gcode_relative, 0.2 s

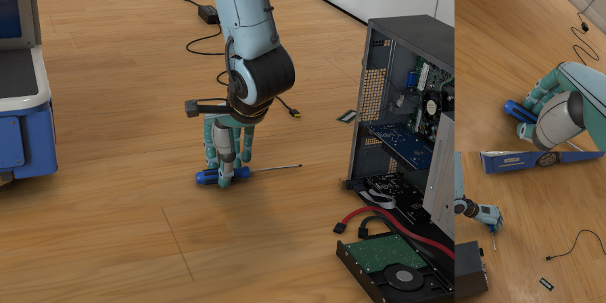R 378 545 18, 0 0 -100, -100 4 0, 21, tips 18 37 148, 25 75 149, 5 76 149, -15 72 144, -32 73 130. Camera 1283 237 573, -83 29 -47, 32 95 3

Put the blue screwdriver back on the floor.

G91 G1 X0.0 Y0.0 Z3.4 A0.0 B0.0 C0.0 S6.2
